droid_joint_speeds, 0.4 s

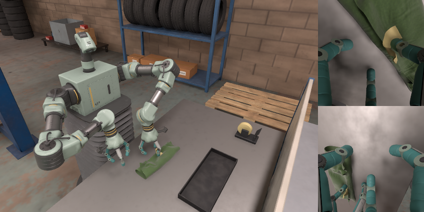R joints 87 40 -95 141 -149 111 93, 381 -151 67, 27 0 -96, -85 46 -24, 70, tips 0 -43 147, 38 22 147, -37 21 147. L joints 108 9 -128 111 -111 63 76, 443 27 21, 14 1 -99, 98 -14 14, 71, tips 0 46 146, 37 -21 146, -37 -21 146. Torso joints 307. Base. Camera 990 -604 854, -52 66 -54, 79 61 -1

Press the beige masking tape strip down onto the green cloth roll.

[0.00, 0.00, 0.00, 0.00, 0.00, 0.00, 0.00, 0.51, 0.000, 0.000, 0.000, 0.000, 0.000, 0.000, 0.000, 0.000, 0.000, 0.03, 0.01, 0.01, 0.01, 0.03, 0.01, -0.03, 0.52, 0.000, -0.005, 0.000, 0.000, 0.000, 0.000, 0.000, 0.000, 0.000, 0.000, 0.000, 0.000, 0.000]
